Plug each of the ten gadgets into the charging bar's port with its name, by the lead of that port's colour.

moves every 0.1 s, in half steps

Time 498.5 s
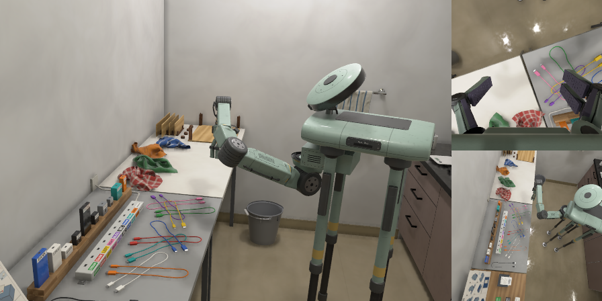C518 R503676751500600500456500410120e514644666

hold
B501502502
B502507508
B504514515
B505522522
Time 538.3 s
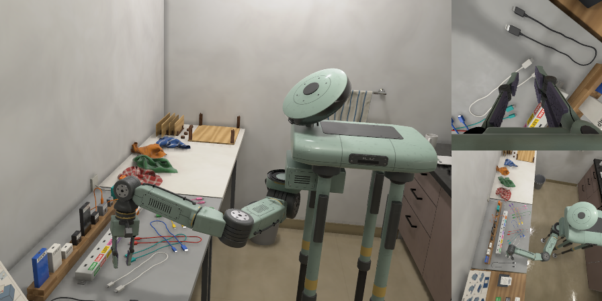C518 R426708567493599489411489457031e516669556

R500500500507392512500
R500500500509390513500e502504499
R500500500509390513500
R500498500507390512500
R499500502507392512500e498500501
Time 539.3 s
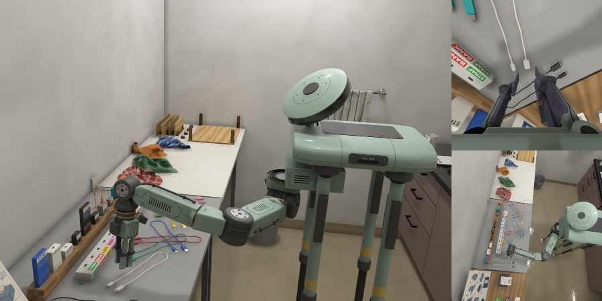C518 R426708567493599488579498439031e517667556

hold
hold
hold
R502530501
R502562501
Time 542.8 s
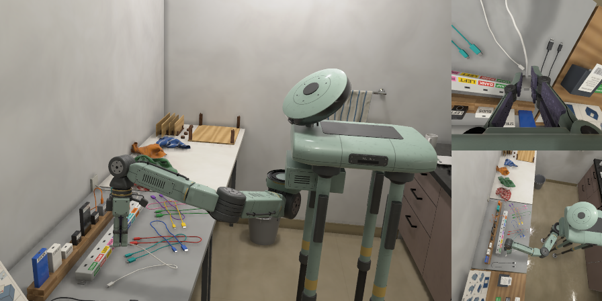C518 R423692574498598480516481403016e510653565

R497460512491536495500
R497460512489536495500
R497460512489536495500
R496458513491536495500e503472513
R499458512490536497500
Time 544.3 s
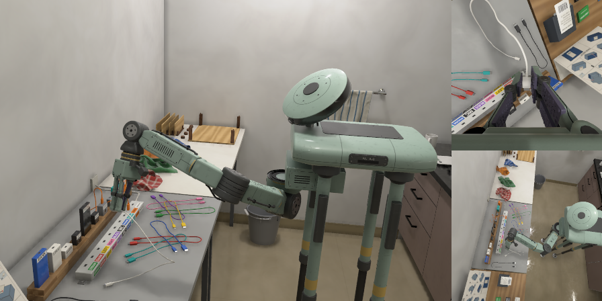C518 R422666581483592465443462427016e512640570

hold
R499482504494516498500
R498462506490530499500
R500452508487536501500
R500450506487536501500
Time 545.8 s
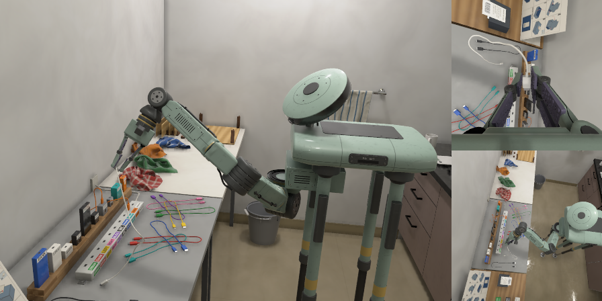C518 R422630584450580466414449508016e520631570

R502436501484534506500e502500499
R502436499484534506500e498504499
R502438499484532506500
R506438502483530508500
R518438524487526509500e504494499
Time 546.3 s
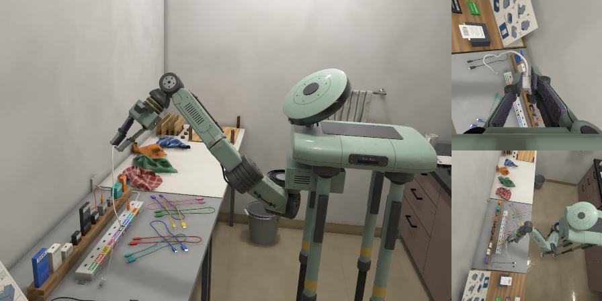C518 R423612584436572472425449541016e521630571

R533434545489526509500e499496502
R544442558489526509500
R550450564488528511500
R554460567488530513500
R555468570488532513500e504514487
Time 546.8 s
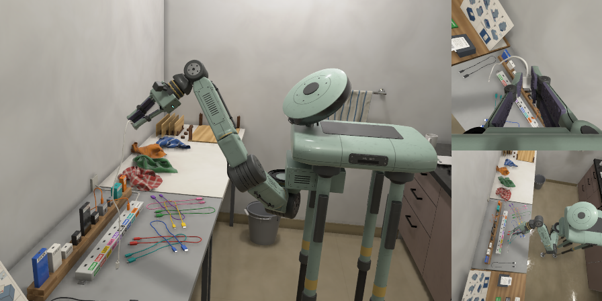C518 R434598598424563482442448562016e524629569

R555478570490532512500e499518487
R556488574493530510500e501516488
R559494577495528509500e500512492
R559498577496526507500e497508495
R558502581496526507500e494506498
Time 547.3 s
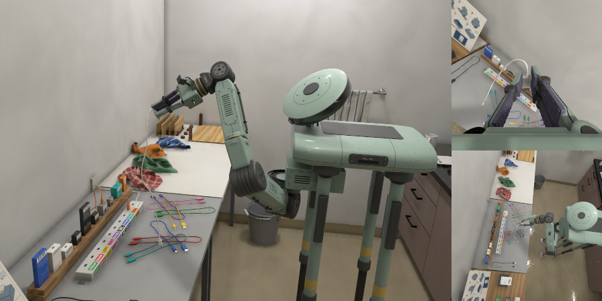C518 R451594619415552501470448580016e524633567

R561504584498526508500
R563504584498526508500
R561502584498526508500
R561502584498526508500e488494511
R561502584498526508500
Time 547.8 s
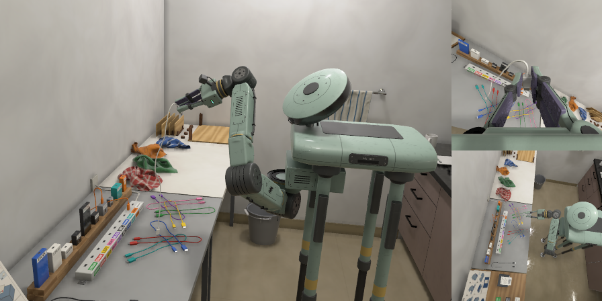C518 R466594640413546519492449586016e521633568

R560502581500526508500
R558502581500526506500
R557508578501524504500
R555512576501522502500e486488521
R554522573501520498500e488486521
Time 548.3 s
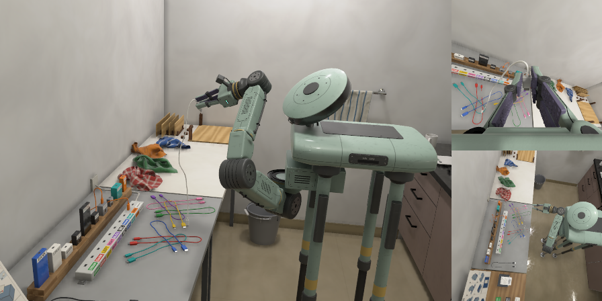C518 R484596663417540539516450585016e516630573

R552530573501518496500e480488528
R549538570501518496500e466498532
R546548565499518496500
R543558560499516496500
R537566552499512498500
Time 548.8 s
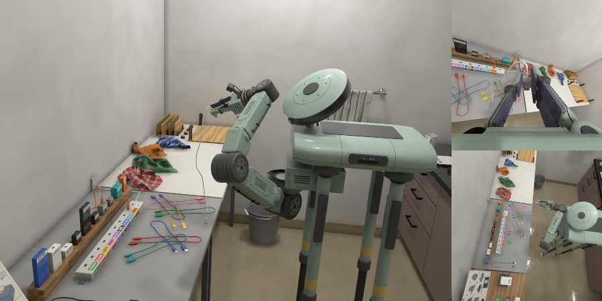C518 R497607682426542552528449582016e510629581

R524584534495502495500
R507598512490494491500
R493606504486488490500e503500497
R486598504486486490500e509492498
R491564504e506492502
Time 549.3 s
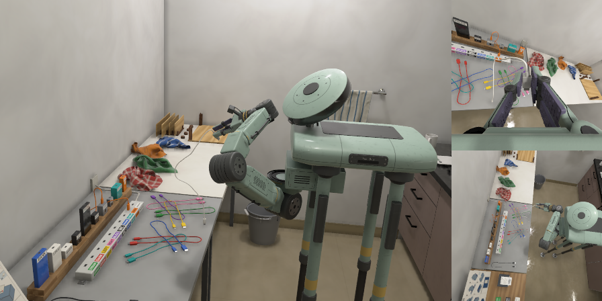C518 R499633687426551543520455587016e509629582

hold
hold
hold
R500500500
hold
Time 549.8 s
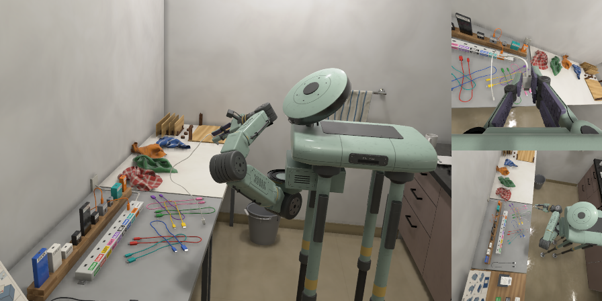C518 R498636687426553542518456588016e509629581

R482516505498496499500e482508514
R452548516496490501500e466514526
R423562524492488506500e453522533
R409550526495490511500e450532531
R401538526496492513500e442546536
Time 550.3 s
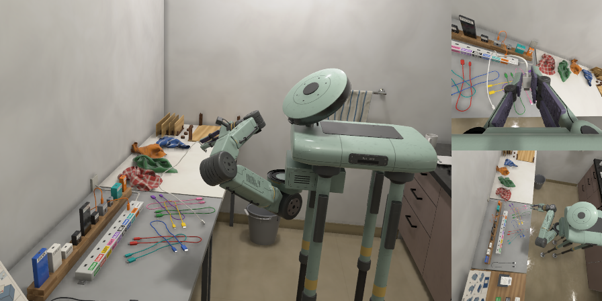C518 R484646691422552534513460591016e500634588

R396534529496492513500e454538529
R396530529498492514500e463536527
R396528529498492516500e461542528
R399530527498492516500e468534526
R397530527498492516500e475524524
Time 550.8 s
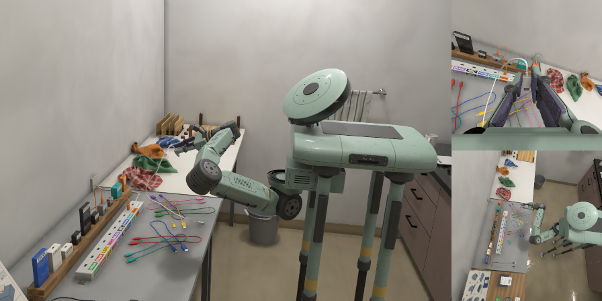C518 R456655699413542526511464593016e489644596

R397536527499494518500e465550528
R403546527497494518500e465554529
R414564524495494517500
R430576520495496517500
R446590516495496517500
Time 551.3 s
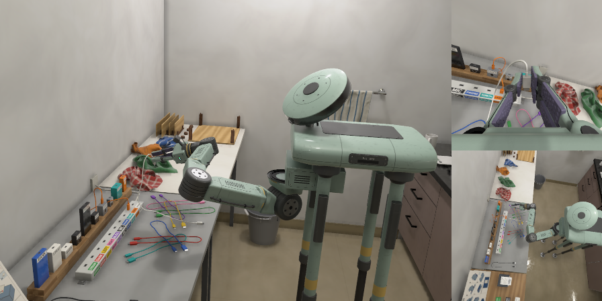C518 R432669706406529520510469595016e481655603

R459604511494498515500
R473606507492498512500
R480606505488498511500
R484606506482500512500
R488604505474500511500e486526534
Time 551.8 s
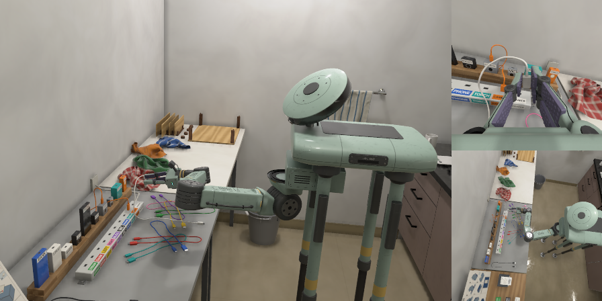C518 R424698708403519516512480597016e476667610

R480590505471500508500e489514538
R459566505474500505500
R444542507483500501500
R438522507492500500500
R453506505
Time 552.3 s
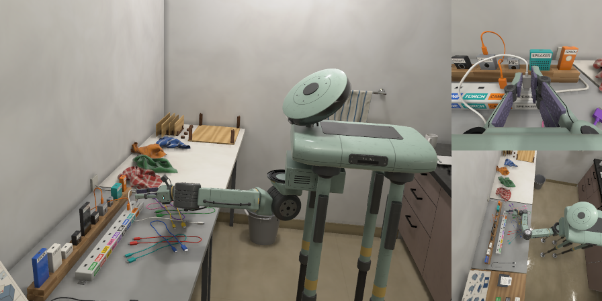C518 R412714710402516512512500599016e474671618

R477500502
hold
R500498500
hold
hold
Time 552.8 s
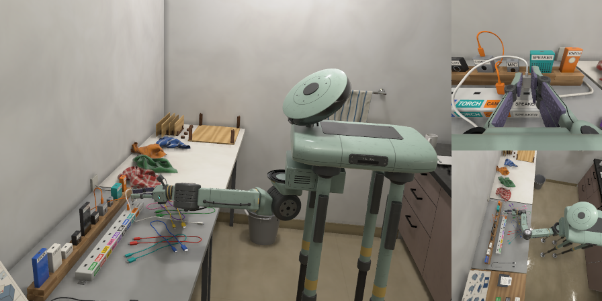C518 R409714710402517512512500599016e474671618

hold
hold
hold
hold
hold
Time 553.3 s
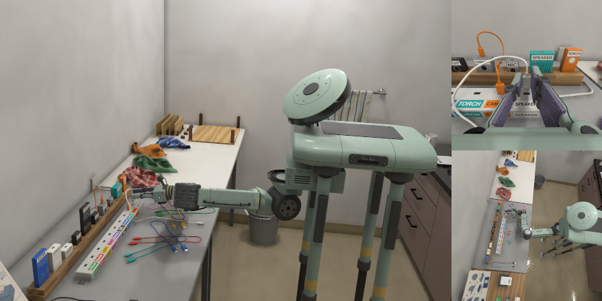C518 R409714710402517512512500599016e474671618

hold
hold
hold
hold
hold
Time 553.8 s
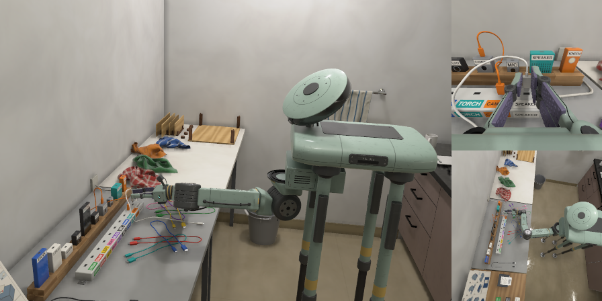C518 R409714710402517512512500599016e474671618

R500508500
R500514500
R500514500
R500512500
R500512500
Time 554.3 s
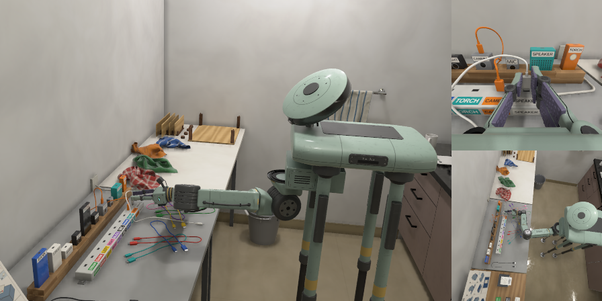C518 R409717710402517512512500599016e474673619

R500512500
R500514500
R500516500
R498516499
hold
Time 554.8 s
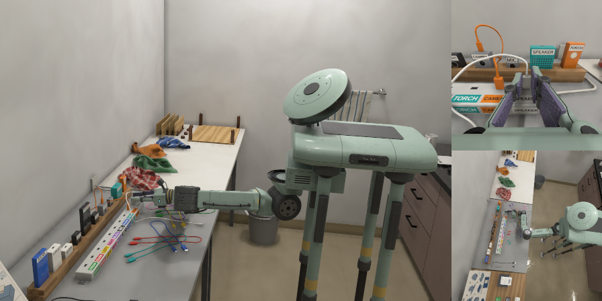C518 R409718710402515512512500599016e474675619

hold
hold
R498518499
R498526499
R498532499
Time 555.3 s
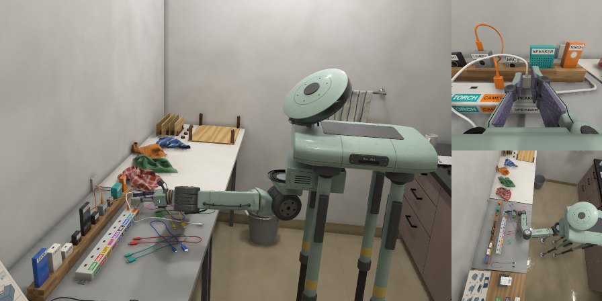C518 R409719710402515512512500599016e473675619

R498530499
R498530499
hold
hold
R498514499
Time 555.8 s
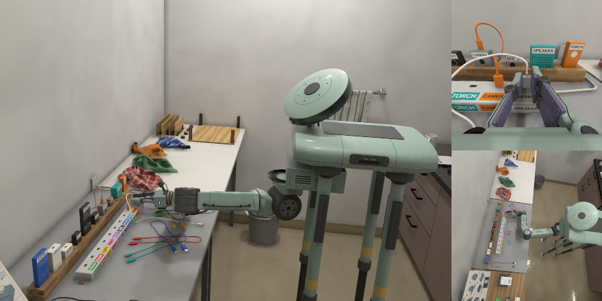C518 R409719710402513512512499599016e473676619

R498500499496500493514
R500498500
R500494500
hold
hold
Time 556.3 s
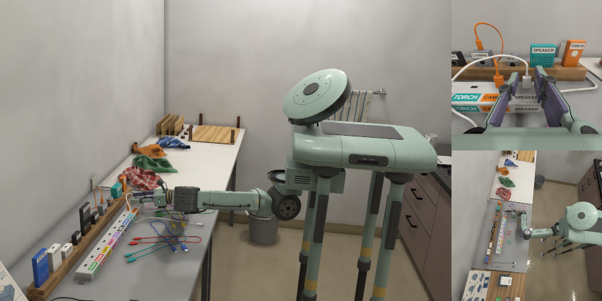C518 R409719710402517512512500599030e474675619

hold
hold
hold
hold
hold
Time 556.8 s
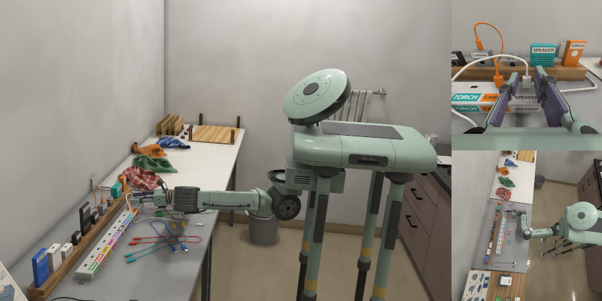C518 R409719710402517512512500599030e474675619

hold
hold
hold
hold
hold
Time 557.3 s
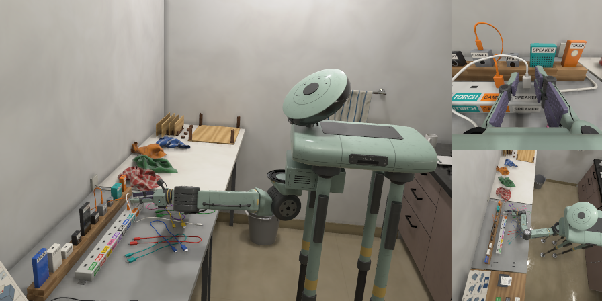C518 R409719710402517512512500599030e474675619

hold
hold
hold
R532492497501500498495e502486494
R565480491499502496500e504474485
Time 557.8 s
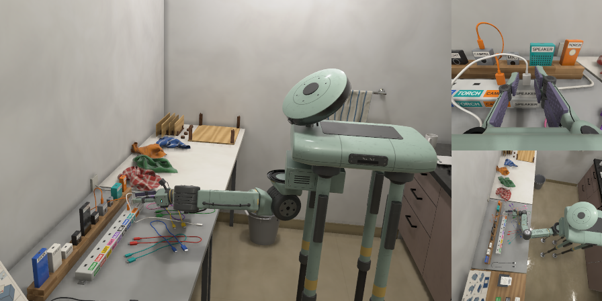C518 R414718709402518512513500599028e474674618

R579458485498500485500
R574442479496500472500
R560436478495500465500
R552440479494500461500
R549450481494500461500
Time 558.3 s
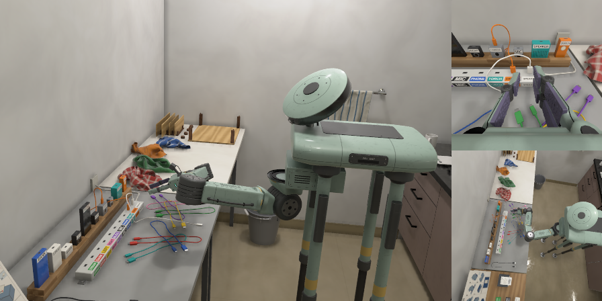C518 R431703704411545512513500599025e478661609

R550458479494502461500
R552470477494502461500
R552482479494502461500
R552490477495500459500
R553496475492500460500e508490486
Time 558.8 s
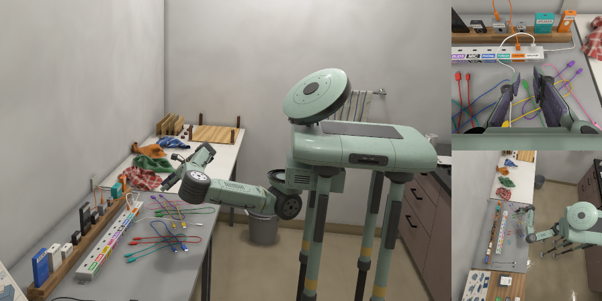C518 R444697699431571511515500599025e481656602

R555502476492502460500e506498487
R557506476495502459500e504506487
R555512476494500461500e501510490
R555514474492500460500e500512494
R555516474492502460500e498518491
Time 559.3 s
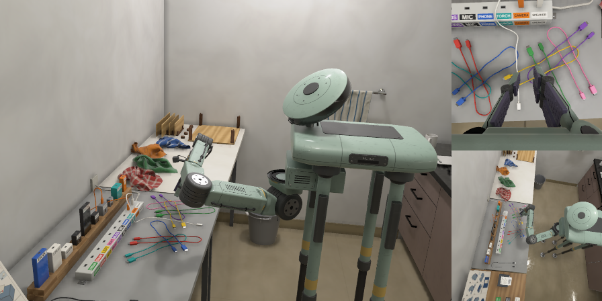C518 R461700691464593506516500599025e482657599

R555516476492502460500e497518497
R554518478492500460500e500508494
R552518477492500460500e507490491
R548520476492500460500e505496491
R545522480494502463500e498518493
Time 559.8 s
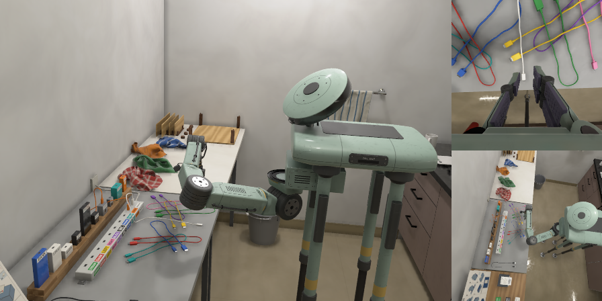C518 R475705685499600500517500598025e483658597

R538522484495502467500e495526496
R529516487495500474500
R516508494
R505504497499500496500
hold
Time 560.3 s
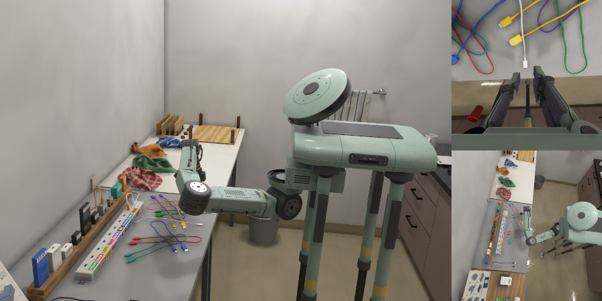C518 R480708683514599498518500598025e482663596

R500500500
R500504500
R496530499500498500500
R495558496500496500500e498530491
R495576495500494500500e500536485
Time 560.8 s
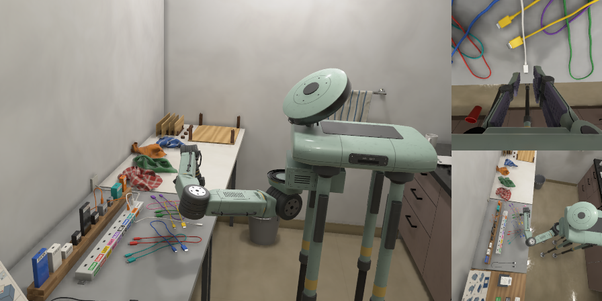C518 R479714683514599498516500599025e482666595

R497580495500494500500e501534490
R501566498
R502548499
R502524499
hold
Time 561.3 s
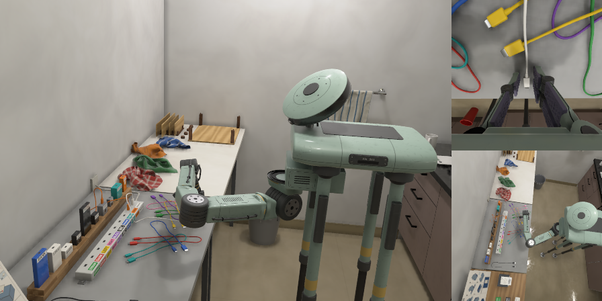C518 R479729682514599498514500599025e482674593

hold
R500502500500500500475
hold
hold
hold
hold
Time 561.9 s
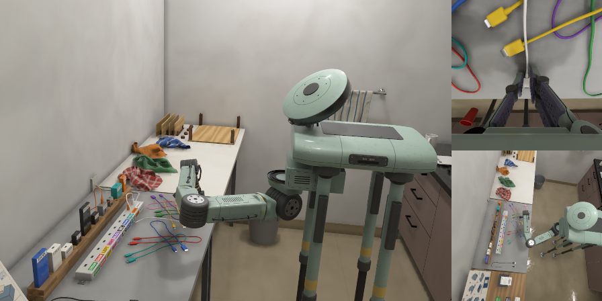C518 R479729682514599498514500599012e482674593

hold
hold
hold
hold
hold
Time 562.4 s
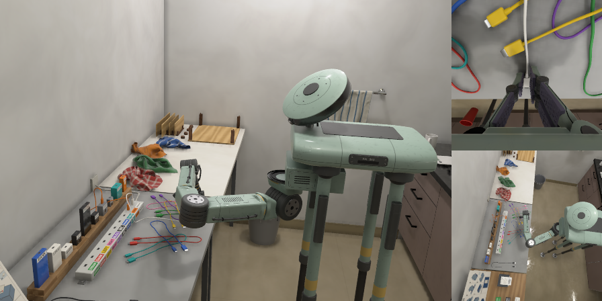C518 R479729682514599498514500599011e482674593

R500466500501500502500
R498430501504500507500e507458498
R486406506508498515500
R472398511513498520500
R460402516518498524500e515460485
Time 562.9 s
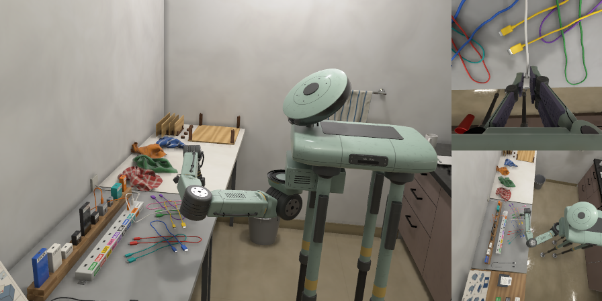C518 R476711683504600504513495599011e484665592

R453410520522498527500e515468483
R448412523524496532500e515474483
R448420523524494532500e515480483
R446418522525494530500e514480487
R448418523525492530500e512484489
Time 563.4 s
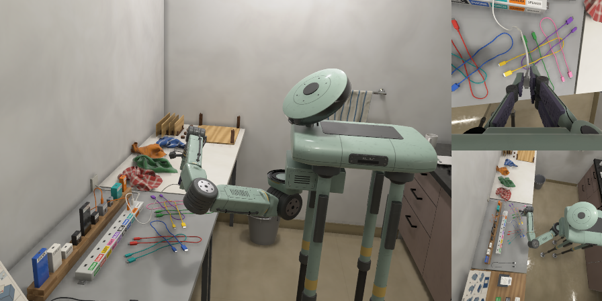C518 R463687689477594525513478597011e488657588

R448420523525490530500e510482493
R445422524525490530500
R443428525522488531500
R437436526520486531500
R427448529516486532500
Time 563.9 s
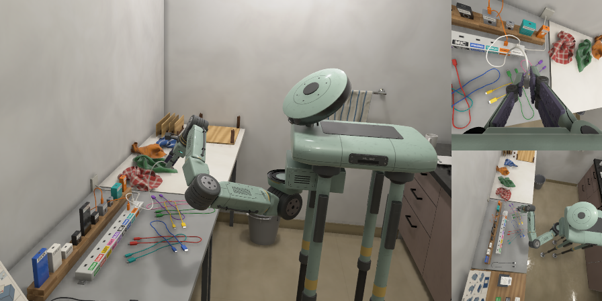C518 R447667695449577539511461591011e489653588

R418464533514486533500e492488521
R409482537511484536500e488490528
R402494539506484537500e481498536
R397504540504484537500e477504545
R395508539504482537500e473512551
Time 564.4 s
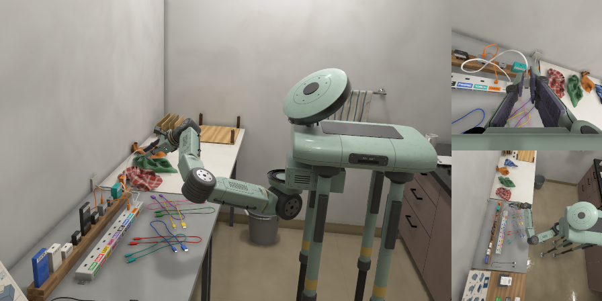C518 R422662705423553535512457590011e484652598

R395508539504482537500e471516558
R397512540505484535500e472520563
R400528538500484535500
R412550533497486534500
R436576528492490527500
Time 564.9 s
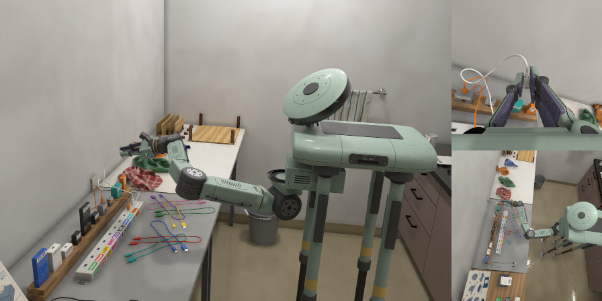C518 R395667715406525523511460591011e477659615

R459598520486494521500
R477608514477496516500
R488604513471498513500
R495584517468498510500e493518540
R501556519465498505500
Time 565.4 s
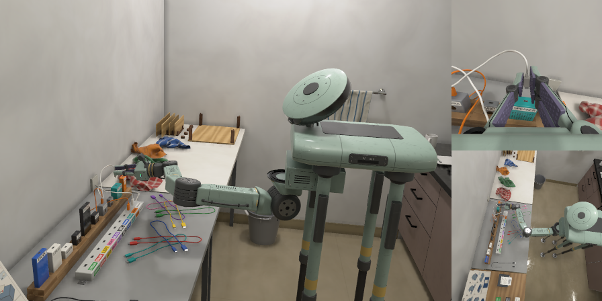C518 R388691720402515516513479597011e473670625

R503536518468500503500
R503522513477500502500
R500512506487500501500
hold
hold
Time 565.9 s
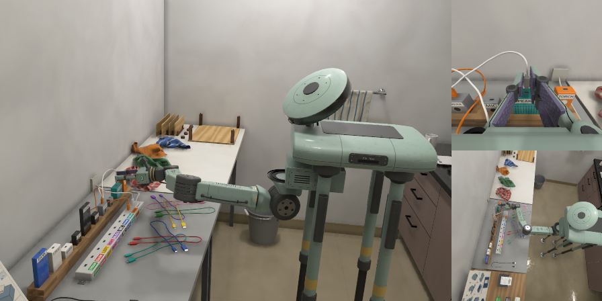C518 R389698723402515512513500599011e473669631

R500500500
hold
R500508500
R498514499
R498514499
R499512502
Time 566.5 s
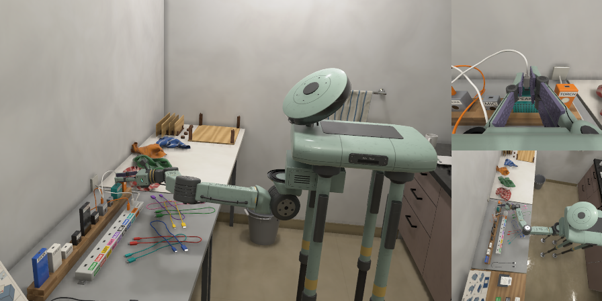C518 R388700723402515512513500599011e473670631

R499512502
R500512500
R500514500
R500518500
hold
